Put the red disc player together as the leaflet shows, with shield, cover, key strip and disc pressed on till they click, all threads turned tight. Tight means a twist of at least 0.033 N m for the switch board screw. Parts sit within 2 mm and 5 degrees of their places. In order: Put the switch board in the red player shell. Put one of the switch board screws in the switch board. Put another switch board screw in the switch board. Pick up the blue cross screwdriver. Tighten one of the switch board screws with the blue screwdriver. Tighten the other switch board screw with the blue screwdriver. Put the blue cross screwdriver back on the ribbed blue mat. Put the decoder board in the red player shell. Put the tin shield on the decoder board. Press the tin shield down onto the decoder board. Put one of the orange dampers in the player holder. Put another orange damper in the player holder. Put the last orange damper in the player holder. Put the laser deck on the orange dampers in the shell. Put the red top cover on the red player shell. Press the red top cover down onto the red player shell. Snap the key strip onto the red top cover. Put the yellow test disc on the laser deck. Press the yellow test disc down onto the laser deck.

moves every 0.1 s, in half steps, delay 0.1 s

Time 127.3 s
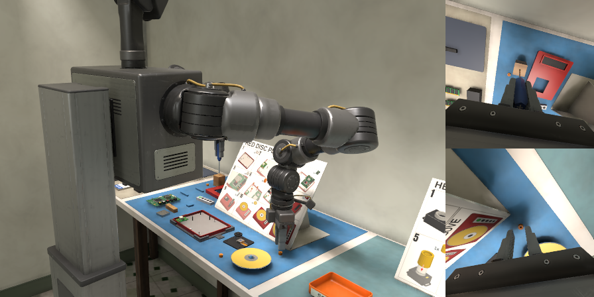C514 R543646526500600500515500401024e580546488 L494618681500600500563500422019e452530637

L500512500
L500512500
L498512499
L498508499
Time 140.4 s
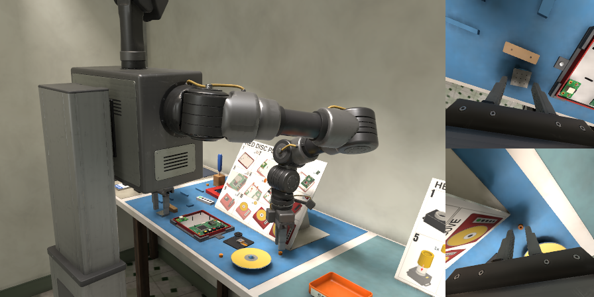C514 R543646526500600500515500401024e580547488 L440649596502600502573500431052e419554647

L498514499
L500506500
hold
hold
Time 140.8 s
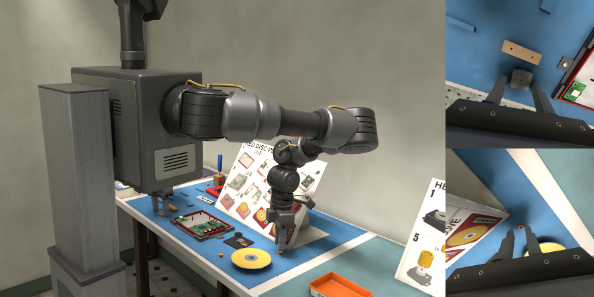C514 R543646526500600500515500401024e580547488 L440651596502600503573500431052e418555647

L500500500500500500460
L500500500500500500460
L500500500500500500460
L500500500500500500460
L498500499500500500463
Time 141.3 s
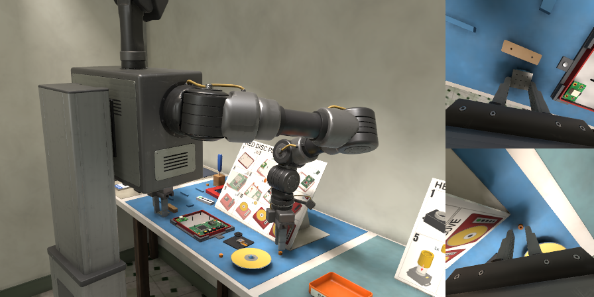C514 R543646526500600500515500401024e580547488 L440651596502600503573500431037e418555647

hold
hold
L500500500
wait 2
L500480500
L504458498500496500500
